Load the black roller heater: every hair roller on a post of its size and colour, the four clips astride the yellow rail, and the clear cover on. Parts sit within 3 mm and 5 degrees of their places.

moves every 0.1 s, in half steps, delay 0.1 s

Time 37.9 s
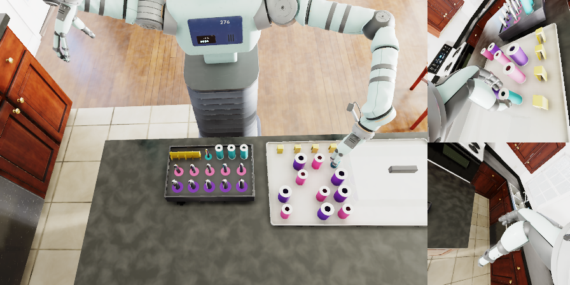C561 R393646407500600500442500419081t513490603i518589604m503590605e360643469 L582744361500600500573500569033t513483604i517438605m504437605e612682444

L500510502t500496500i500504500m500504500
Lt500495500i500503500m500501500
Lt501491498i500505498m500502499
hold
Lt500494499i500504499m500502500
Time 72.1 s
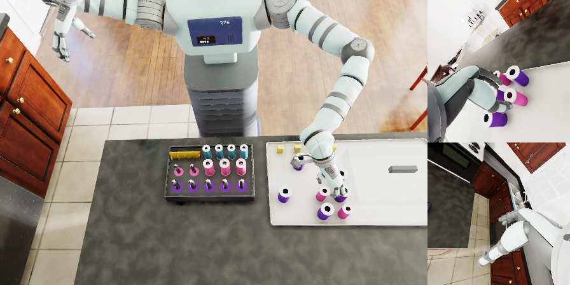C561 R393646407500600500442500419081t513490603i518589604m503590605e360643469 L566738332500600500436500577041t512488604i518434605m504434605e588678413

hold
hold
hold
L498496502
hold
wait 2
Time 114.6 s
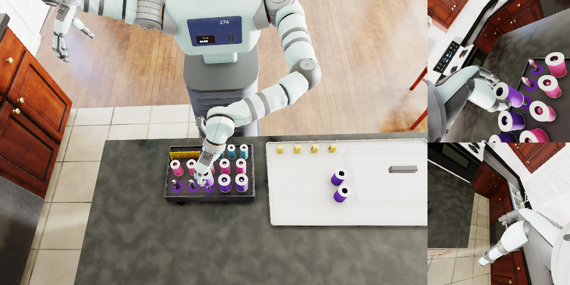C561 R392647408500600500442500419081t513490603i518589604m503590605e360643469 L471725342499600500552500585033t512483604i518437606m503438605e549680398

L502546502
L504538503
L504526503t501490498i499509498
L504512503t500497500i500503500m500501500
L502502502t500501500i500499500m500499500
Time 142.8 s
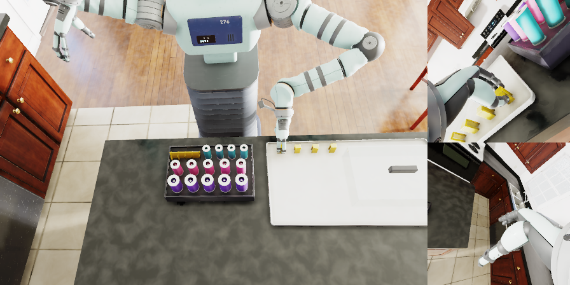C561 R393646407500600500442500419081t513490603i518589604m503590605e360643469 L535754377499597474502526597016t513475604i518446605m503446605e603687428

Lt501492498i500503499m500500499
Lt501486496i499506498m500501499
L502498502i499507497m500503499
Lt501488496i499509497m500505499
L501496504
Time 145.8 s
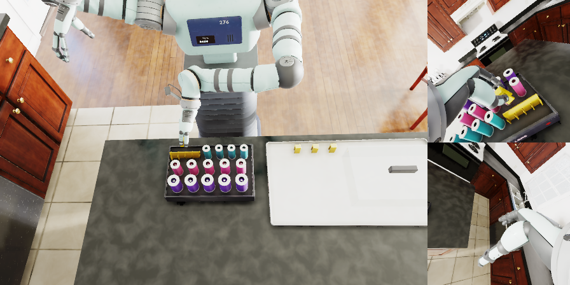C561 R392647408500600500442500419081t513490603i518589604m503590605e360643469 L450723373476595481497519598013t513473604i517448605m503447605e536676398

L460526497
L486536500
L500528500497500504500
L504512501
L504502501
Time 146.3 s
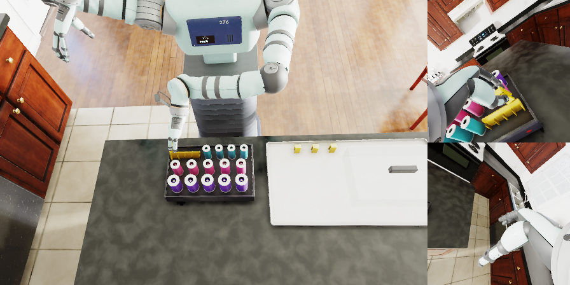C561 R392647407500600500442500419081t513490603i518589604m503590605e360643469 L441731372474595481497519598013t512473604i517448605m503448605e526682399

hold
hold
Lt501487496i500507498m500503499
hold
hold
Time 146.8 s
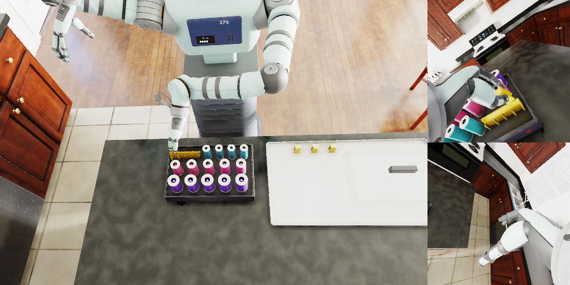C561 R392647408500600500442500419081t513490603i518589604m503590605e360643469 L441731372473595481497519598013t512473604i517448605m503447605e526683399

L504496503
hold
L504496503
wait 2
L500510502505500497500
L496522499507500495500
L494522501505500497500
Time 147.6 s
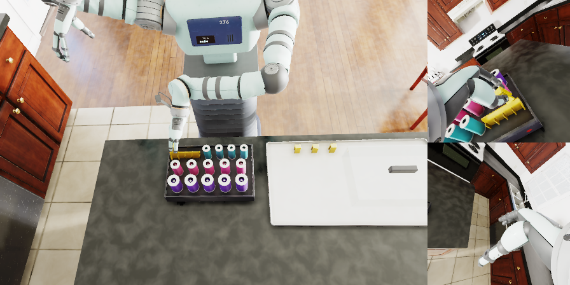C561 R392646408500600500442500419081t513490603i518589604m503590605e360643469 L441732372475595482497518598013t512473604i517448605m503447605e526683399

L495518503
L502514502
L508508501
L510504502
L508504503500500498500
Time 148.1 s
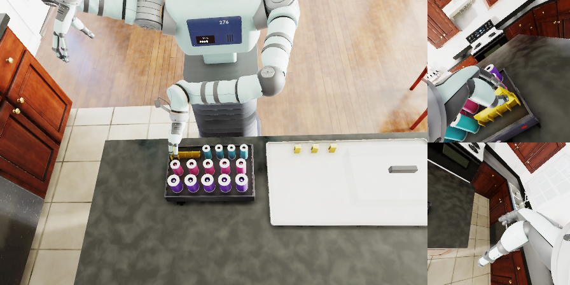C561 R392647407500600500442500419081t513490603i518589604m503590605e360643469 L441738372476596484497516599013t512473604i517448605m503447605e525686399

L500508502501500484500
L489514502499500469500
L485516504500500465500
L489514502499500471500
L495506503499500484500
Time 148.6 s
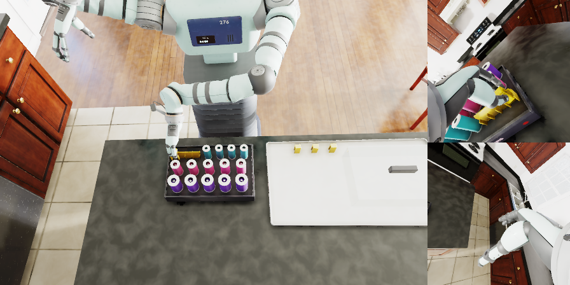C561 R392647408500600500442500419081t513490603i518589604m503590605e360643469 L440742372494599485500516599013t512473604i517448605m503447605e516686402

hold
hold
hold
hold
hold
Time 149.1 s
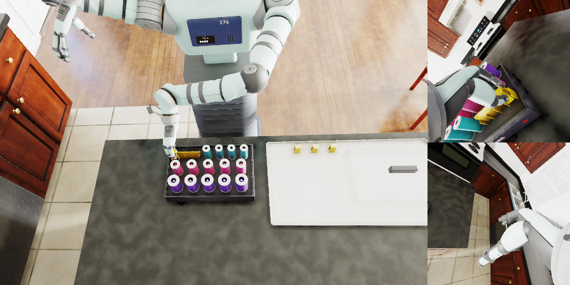C561 R393646407500600500442500419081t513490603i518589604m503590605e360642469 L439743372502599484501516599013t512473604i517448605m503447605e512686404

L500498502
L500498502
hold
hold
Lt501491497i500506498
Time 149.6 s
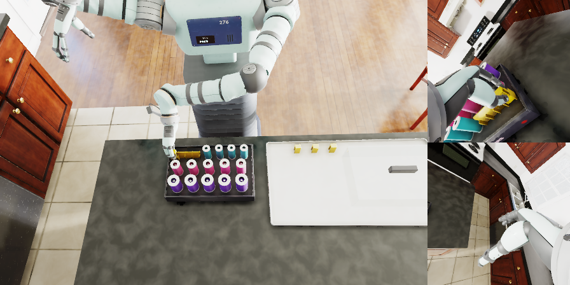C561 R392647407500600500442500419081t513490603i518589604m503590605e360643469 L439743372502599484501516599013t512473604i517448605m503447605e512686404

Lt500497499i500502499m500501499
Lt500501500i500499500m500499500
Lt500501500i500498500m500498500
Lt500501500i500498500m500498500
Lt500502500i500498500m500497500
Lt500503500i500498500
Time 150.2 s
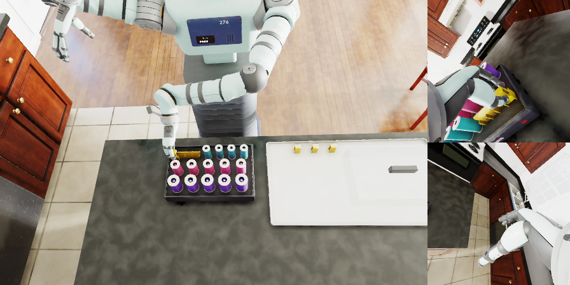C561 R392647408500600500442500419081t513490603i518589604m503590605e360643469 L439743372502599484501516599017t512475604i517446605m503445605e512686404

Li500498500
L502492502e496490501
L502464502
L504436503t501501500
L512434504
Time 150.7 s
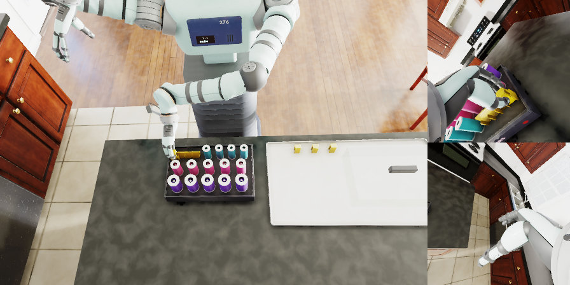C561 R392647407500600500442500419081t513490603i518589604m503590605e360643469 L439740372502599484501516599022t512478604i517443605m503443605e512684404

L528444503t500503500i500498500m500498500
L558462504498500500500
L588480506t500502500
L606492507498500500500
L612496506498500500500
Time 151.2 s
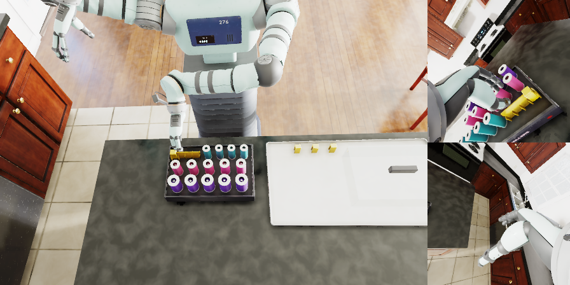C561 R392647408500600500442500419081t513490603i518589604m503590605e360642469 L450728372501598483502517598026t512480604i517442605m503441605e525675400

L610498508498500500500
L608500508
L610500508
L610500508498500500500
L610498508
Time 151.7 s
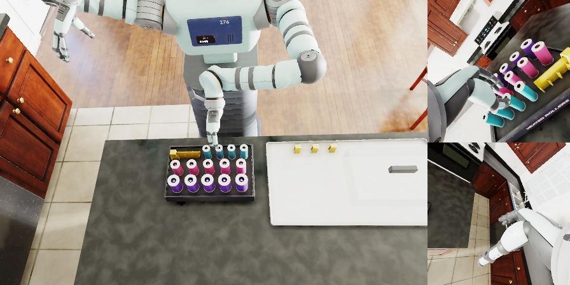C561 R392647408500600500442500419081t513490603i518589604m503590605e360643469 L481728374500598481502519598027t513480604i517441605m503441605e554673399

L612498508498498500500
L612500506498498500500
L610500508498500498500
L608498508498500500500
L608498508498500500500e592488582
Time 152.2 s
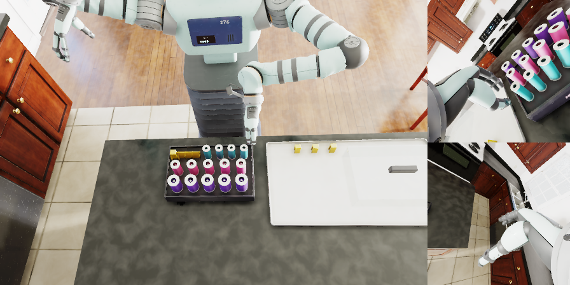C561 R392646407500600500442500419081t513490603i518589604m503590605e359643469 L511728375500598478502522598027t513480604i517441605m503441605e585673411

L608502508498500500500e584484591
L606504507498500500500
L602512507496500499500
L592528507
L564540505
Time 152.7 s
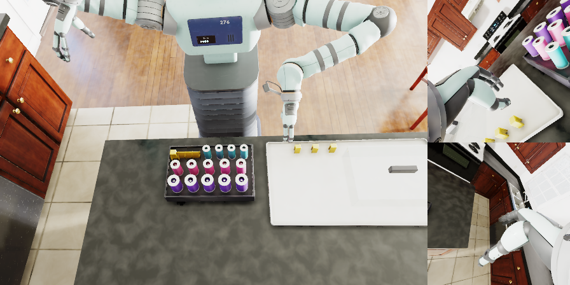C561 R393646408500600500442500419081t513490603i518589604m503590605e360643469 L541730376499597475502525597027t513480604i517441605m503441605e608670437

L536552502498500500500
L516558501
L504554501
L500530502
L499506504
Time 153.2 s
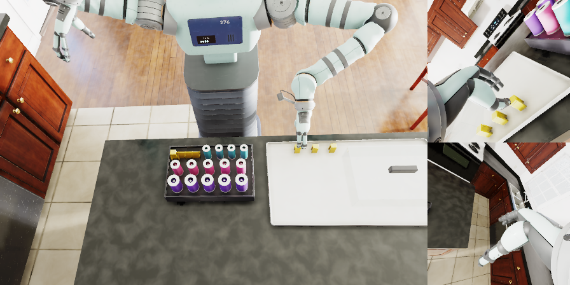C561 R393647407500600500442500419081t513490603i518589604m503590605e360643469 L551744376500597474503526597027t513480604i517441605m503441605e611676442

hold
hold
L500510502500498502500
L500524502
L500530502e494516487
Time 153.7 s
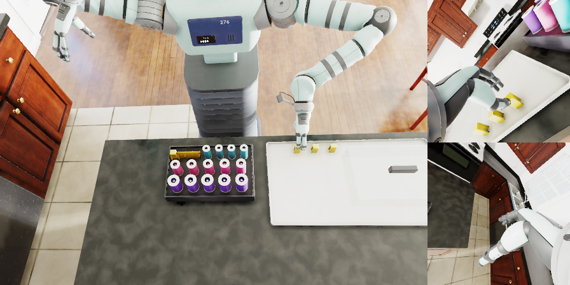C561 R393646408500600500442500419081t513490603i518589604m503590605e360643469 L551747377499597474502526597027t513480604i517441605m503441605e611678442

L500528502t500497500i500502500m501503500
L500518502t500495500i500505500m501505500
L499510504m500505500
Lt500496500i500505500m500505500
L500500502t500497500i500505500m500505500
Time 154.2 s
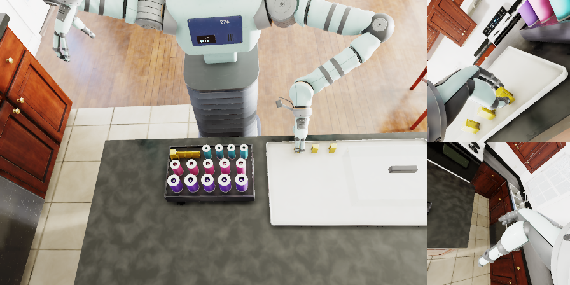C561 R393646408500600500442500419081t513490603i518589604m503590605e359643469 L550753377499597474502526597019t513477604i517445605m504445605e610681440

Lt500497500
Lt500497499i500502499m500501499
L500492502t501491497i500505498m500502498
L500466502t501487496i500507497m500503498
L500436502
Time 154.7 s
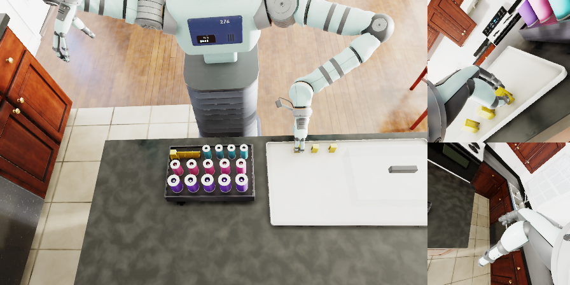C561 R393646407500600500442500419081t513490603i518589604m503590605e360643469 L550753377499597474501526597014t513475604i518448605m504448605e610681440

L496414501500500502500i500508498m500504499
L488406502501500504500
L476412500501500506500
L462426500501500506500
L448444497501500504500e481478466
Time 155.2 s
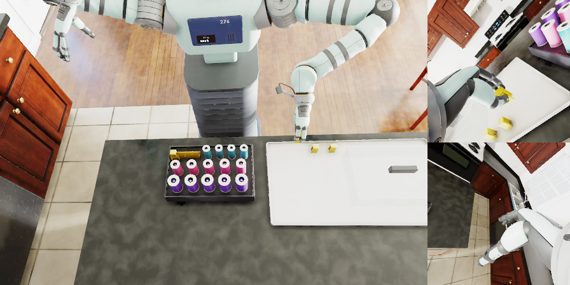C561 R393646408500600500442500419081t513490603i518589604m503590605e360643469 L547732377496597475501525597013t513474604i518449605m503448605e611670444

L436462495501500504500
L420478495501500506500
L407490497501500506500
L401494498501502506500
L397496497501502508500
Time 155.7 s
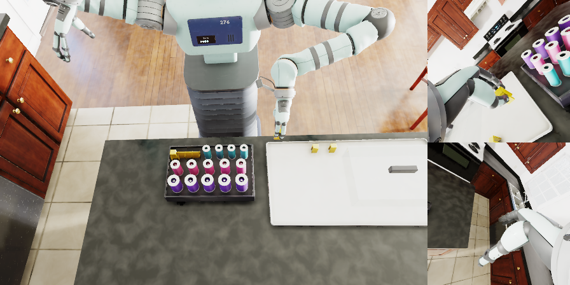C561 R393646407500600500442500419081t513490603i518589604m503590605e360643469 L527723375491597476499524597013t513474604i518449605m503448605e601669428

L397498497501500508500e418508421
L399498495501500506500e412506429
L399498495501500506500e411506439
L399498497501500508500
L399494497501502508500
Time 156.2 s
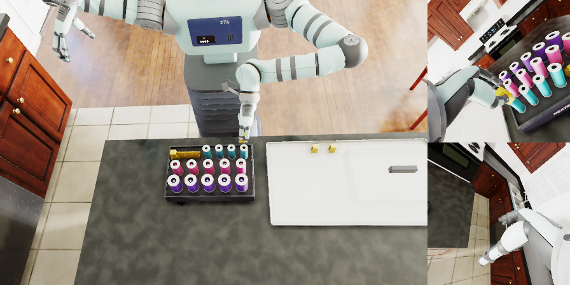C561 R392647408500600500442500419081t513490603i518589604m503590605e360643469 L498723374485596478498522598013t513474604i518449605m503448605e578671407

L401498498503502509500
L401496496501500508500
L401496496501500508500
L399496495501500508500
L403498496501500508500t502488496
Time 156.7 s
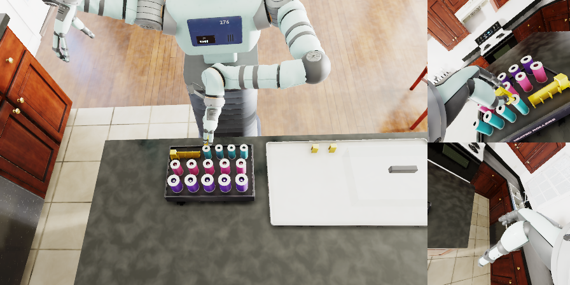C561 R392647408500600500442500419081t513490603i518589604m503590605e360643469 L469723373479596480497520598013t513474604i518449605m503448605e552674398

L415506496501502506500e421512499
L432514497501502506500
L462526498
L488536500
L500526500
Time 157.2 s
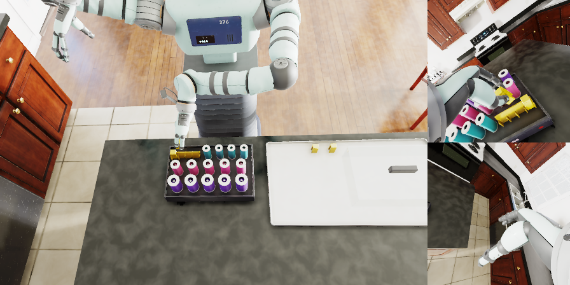C561 R392647408500600500442500419081t513490603i518589604m503590605e360643469 L447727372475595482496518598013t513474604i518449605m503448605e532678398

L504512501
hold
hold
L502498502
hold
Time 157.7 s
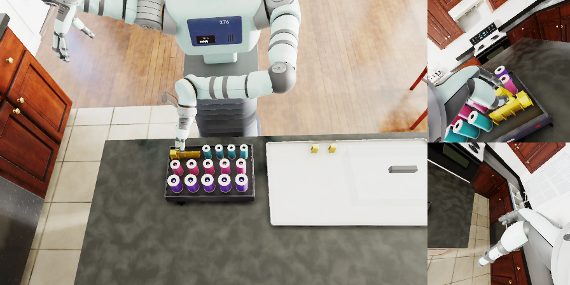C561 R392646407500600500442500419081t513490603i518589604m503590605e360643469 L447731372474595482496518598013t513474604i518449605m503448605e532681398

hold
hold
L506496501
hold
hold
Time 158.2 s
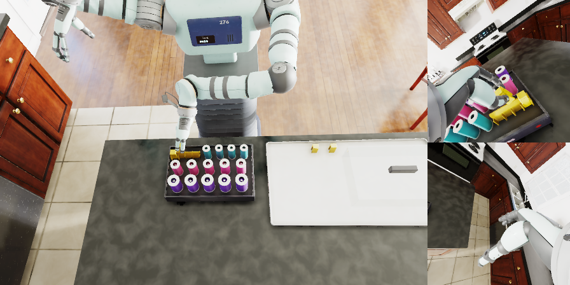C561 R392647407500600500442500419081t513490603i518589604m503590605e360643469 L448731371474595481496518598013t513474604i518449605m503448605e532681398

hold
L502508502
L502518500500498500500
L500522500
L498520502
L502512502
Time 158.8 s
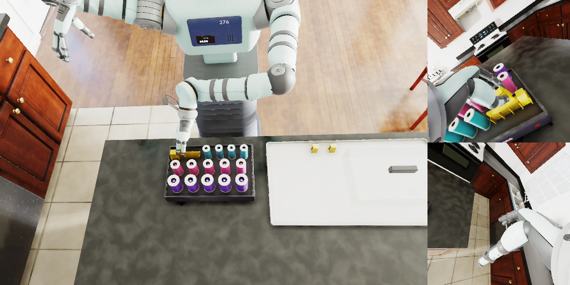C561 R392647407500600500442500419081t513490603i518589604m503590605e360643469 L447735371474595481496518598013t513474604i518449605m503448605e531684398

L508506503
L510506504
L508506503500500498500
L498508502500500486500
L489512502501500472500
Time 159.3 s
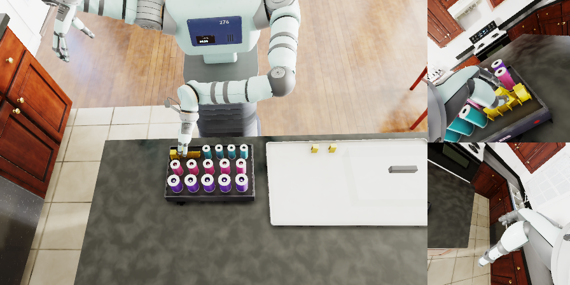C561 R392646408500600500442500419081t513490603i518589604m503590605e360643469 L448738371475595481496518598013t513474604i518449605m503448605e532686398

L486514502499500467500i499508497
L488514502499500469500
L495506503499500482500
hold
hold
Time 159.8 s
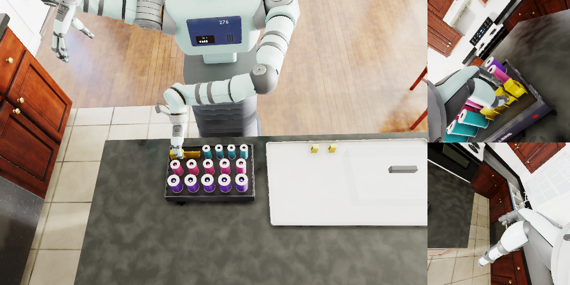C561 R392647407500600500442500419081t513490603i518589604m503590605e360643469 L446743371499598481500519598013t513474604i518449605m503448605e519685401

L504498503
hold
hold
hold
L499498504
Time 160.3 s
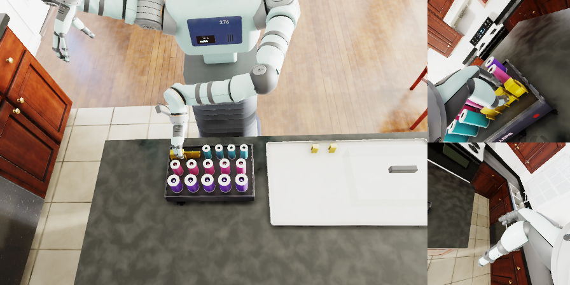C561 R392647407500600500442500419081t513490603i518589604m503590605e360643469 L446743371499598481500519598013t513474604i518449605m503448605e519685401

hold
hold
L502496502
hold
Lt500494498i500504498m500502499
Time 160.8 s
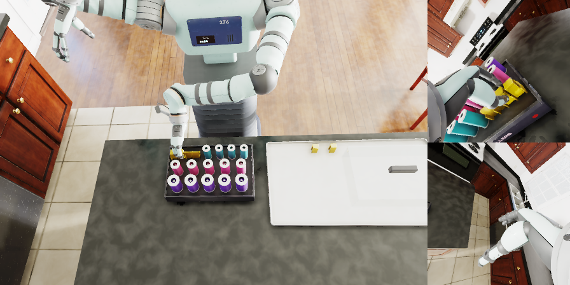C561 R392647407500600500442500419081t513490603i518589604m503590605e360643469 L445743371499598481500519598013t513474604i518449605m503448605e519685401

Lt500499500i500501500m500500501
Lt500501500i500499500m500499500
Lt500501500i500498500m500498500
Lt500502500i500498500m500498500
Lt501502500i500497500m500497500
